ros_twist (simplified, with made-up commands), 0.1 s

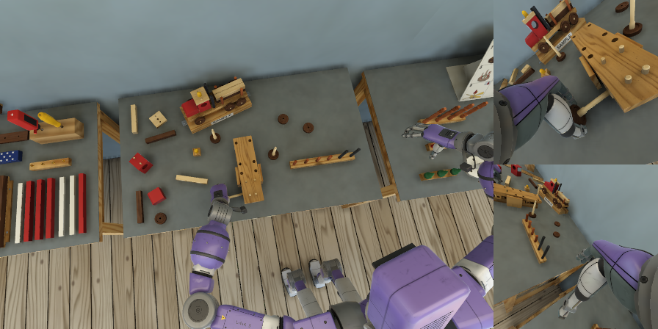R 509 -382 236, 0 0 -100, 88 48 0, 96, tips 15 -12 123, 21 106 124, 4 106 125, -13 107 122. L 539 343 30, -12 0 -99, -99 2 12, 30, tips 15 -15 125, 15 -75 126, 6 -44 74, -10 -40 66. Base. Camera 370 289 1181, 24 -6 -97, -26 -96 0

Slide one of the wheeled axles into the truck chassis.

right_twist: {linear: {x: 0.000, y: 0.000, z: 0.000}, angular: {x: 0.00, y: 0.00, z: 0.00}}
right_gripper: {position: 0.096}
right_thumb: {thumb_x: 0.000, thumb_y: 0.000, thumb_z: 0.000}
right_index: {index_x: 0.000, index_y: 0.000, index_z: 0.000}
right_middle: {middle_x: 0.000, middle_y: 0.000, middle_z: 0.000}
right_ring: {ring_x: 0.000, ring_y: 0.000, ring_z: 0.000}
left_twist: {linear: {x: 0.005, y: -0.001, z: 0.005}, angular: {x: 0.00, y: 0.00, z: -0.04}}
left_gripper: {position: 0.014}
left_thumb: {thumb_x: 0.001, thumb_y: -0.066, thumb_z: -0.009}
left_index: {index_x: 0.010, index_y: 0.063, index_z: -0.014}
left_middle: {middle_x: 0.000, middle_y: 0.000, middle_z: -0.021}
left_ring: {ring_x: 0.000, ring_y: 0.000, ring_z: -0.021}
cmd_vel: {linear: {x: 0.000, y: 0.000}, angular: {z: 0.00}}
